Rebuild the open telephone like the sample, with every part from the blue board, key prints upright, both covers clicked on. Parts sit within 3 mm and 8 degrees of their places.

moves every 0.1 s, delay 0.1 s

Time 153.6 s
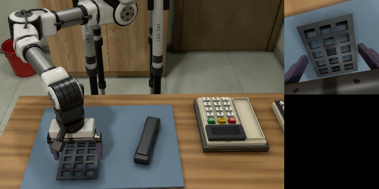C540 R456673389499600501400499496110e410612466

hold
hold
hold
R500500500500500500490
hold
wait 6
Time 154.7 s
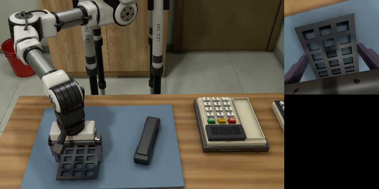C540 R456675389499600501400499496108e410613466

R501493501
R504480502
R517474507
R538477516
R553485522
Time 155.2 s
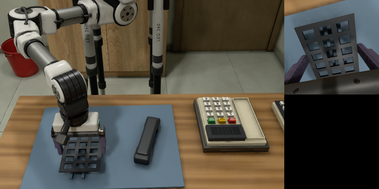C540 R460667391499600500400499496108e411609466

R558489525
R559491525
R559493525500501499500
R560494525
R559494525e525496479
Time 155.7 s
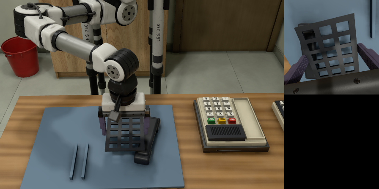C540 R491662404499600500400499497108e418604459

R559495525
R559497525
R559497525
R559498526500500500500
R559499525
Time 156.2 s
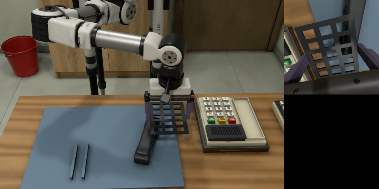C540 R522660417499600500400499497108e435600448

R559500525
R559501525
R559503525500501499500
R552506522e547504489
R540510517e538508492
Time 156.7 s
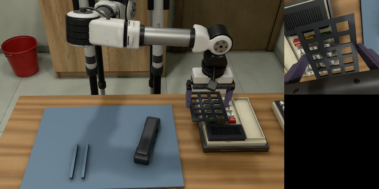C540 R553661430499600500400499498108e461598438

R524510511
R510506505
R502501501500500500500
hold
R500500499
R499502499
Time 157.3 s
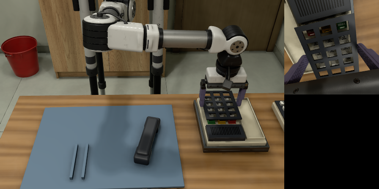C540 R562664434500600500400500498108e472600436

R499506499
R499508500
R500508500
R500507500
R500507500
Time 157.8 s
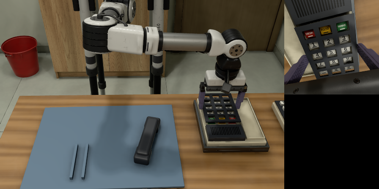C540 R562667434499600500400499498108e472602436

R500506500
R500505500
R500503500
hold
hold
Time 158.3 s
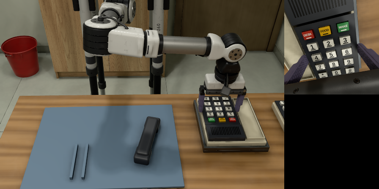C540 R562670434499600500400499498108e472603435

R500500500500500500510
hold
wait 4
R500499500
R500494500
R500490500
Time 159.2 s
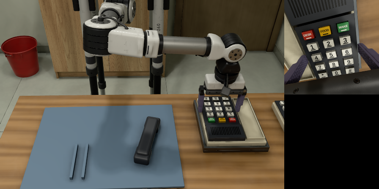C540 R562670434500600500400499498110e472603435

R500492500
hold
hold
hold
R500500500500500500479
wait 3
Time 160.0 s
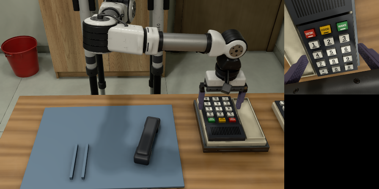C540 R562667434499600500400499498110e472602436

hold
hold
hold
hold
R500502500
R500506500
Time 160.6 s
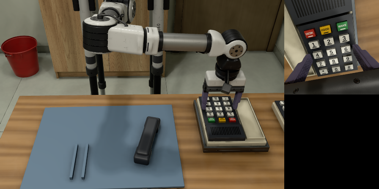C540 R562667434500600500400499498089e472602436

R500509500
R500510500
R500510500
R499512500
R499513500
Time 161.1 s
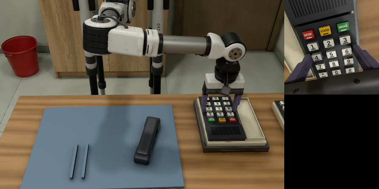C540 R562669434500600499400500498089e472603435

hold
R500510500
R500505500
R500498500
R500489500
R500485500
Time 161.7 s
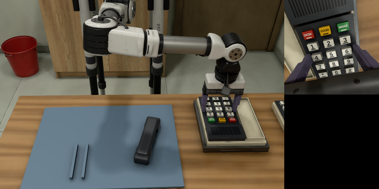C540 R562669434499600500400499498089e472603435

R499490500
hold
hold
hold
R489495494500502500461
R475491486500504500500
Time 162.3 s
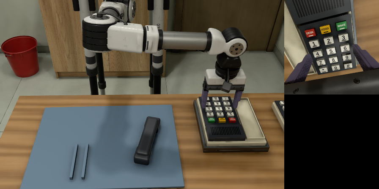C540 R562665434499600500400499498089e472601436

R460491476500506500500
R450493471500506500500
R445495468500506500500
R444496467500506500500
R444498467500506501500e458505515
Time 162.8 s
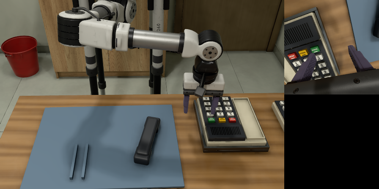C540 R541661422500600500400500507064e453599440

R443499467500506501500
R444501468500506500500
R446503469500506500500
R455507474500506501500
R467509481500505501500
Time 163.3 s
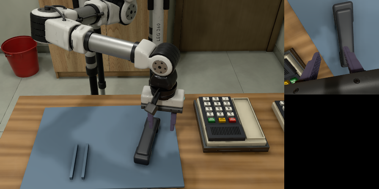C540 R511661405500600500402500518050e433601449

R483506490
R495502497500501500500
hold
hold
R501507503
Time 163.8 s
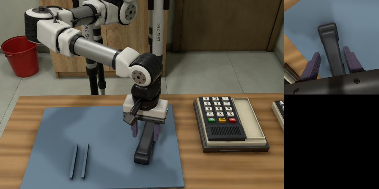C540 R503664400500600500403499523050e429603451

R501514506
R501522504
R500524502
R500517501
hold
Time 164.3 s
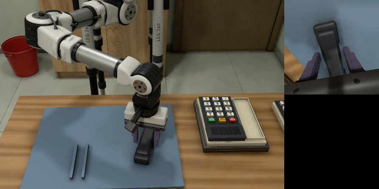C540 R503673402499600500403499523050e428606451

hold
hold
R500500500500500500479
hold
hold
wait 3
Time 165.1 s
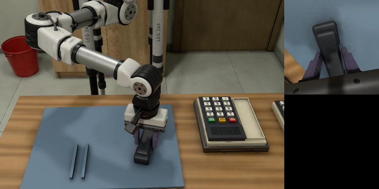C540 R503673402500600500403500523038e428607451

hold
hold
R500492500
R501478500
R513472503
R535476508500498500500
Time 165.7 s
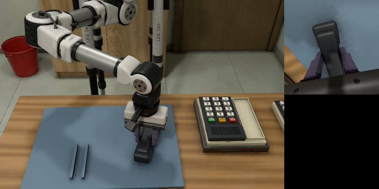C540 R503669402499600500403499523038e428605451

R553483512500496500500
R560489515500495500500
R560491515500495500500
R559493515500495500500
R559494515500495500500e547501484
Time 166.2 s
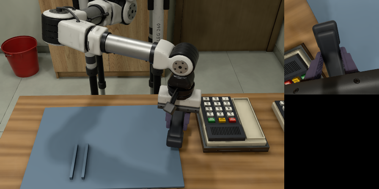C540 R528661408499600500401499517038e446600443

R560495515500494500500
R560496515500494499500
R560497515500494499500
R559499515500495499500
R559501514500495500500
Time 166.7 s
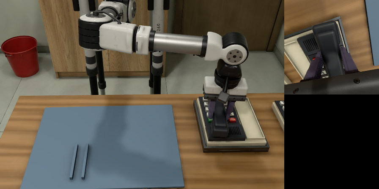C540 R560658415499600500400499506038e472600436

R552504513499495500500
R540507510499496499500
R524507506500497499500
R510503502
hold
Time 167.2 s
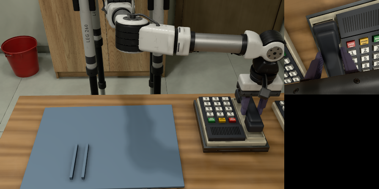C540 R583661421499600500400499499038e495602437

hold
R500504499
R500508499
R499509500
R499508500
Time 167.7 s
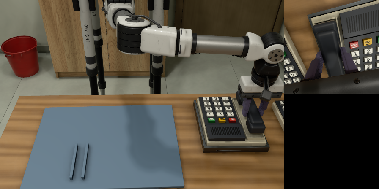C540 R584663421500600500400500498038e495603436

R500506500
R500505500
R500505500
R500505500
R500503500
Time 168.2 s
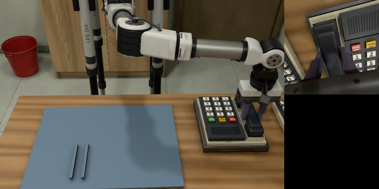C540 R584666421500600500400500498038e495605436

hold
hold
R500501500500500500510
R500501500500500500507
hold
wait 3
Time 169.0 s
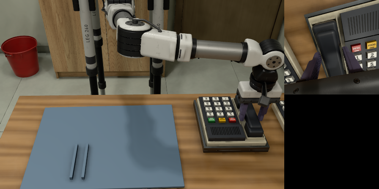C540 R584667421499600500400499498045e495605436

hold
hold
R500486500
R499470502
R491455510
R482451521
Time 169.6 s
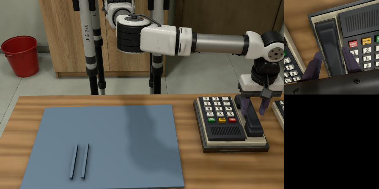C540 R583659422499600500400499498045e495602437

R472456534
R466466542
R467478539e468487503
R474487531e476492503
R486494518
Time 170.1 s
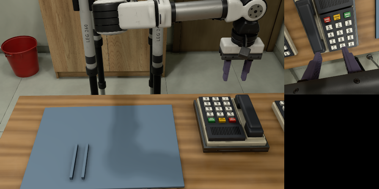C540 R568640439500600499400500498045e480590439

R495498507
hold
hold
hold
hold
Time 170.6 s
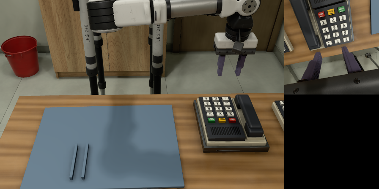C540 R566639442499600500400499498045e477588440

hold
hold
hold
hold
hold
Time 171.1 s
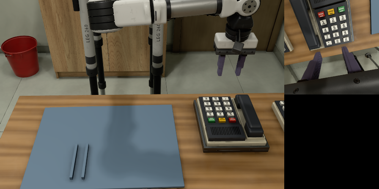C540 R566639442499600500400499498045e477589440

hold
hold
hold
hold
hold
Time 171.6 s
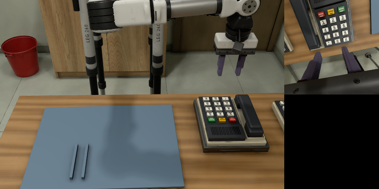C540 R566639442499600500400499498045e477589440

done
